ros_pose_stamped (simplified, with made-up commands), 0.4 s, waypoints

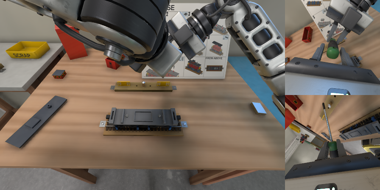R 441 -44 183, -8 72 -69, -63 -58 -53, 27. L 393 -28 221, 73 -19 -66, -54 -75 -38, 51. Base. Head 0 48. Camera 119 0 386, 67 0 -74, 0 -100 0
right_pose: {position: {x: 0.4406, y: -0.0441, z: 0.1826}, orientation: {x: -0.872, y: 0.291, z: 0.166, w: 0.357}}
right_gripper: {position: 0.0268}
left_pose: {position: {x: 0.3930, y: -0.0276, z: 0.2215}, orientation: {x: -0.841, y: 0.350, z: -0.407, w: 0.057}}
left_gripper: {position: 0.0505}
base: {forward: 0.0000, left: 0.0000, turn_left: 0.000}
head: {pan: -0.002, tilt: 0.837}

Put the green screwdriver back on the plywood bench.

right_pose: {position: {x: 0.4378, y: -0.0533, z: 0.1783}, orientation: {x: -0.881, y: 0.280, z: 0.154, w: 0.349}}
right_gripper: {position: 0.0220}
left_pose: {position: {x: 0.3526, y: 0.0234, z: 0.2302}, orientation: {x: -0.829, y: 0.426, z: -0.362, w: 0.015}}
base: {forward: -0.0002, left: 0.0000, turn_left: 0.000}
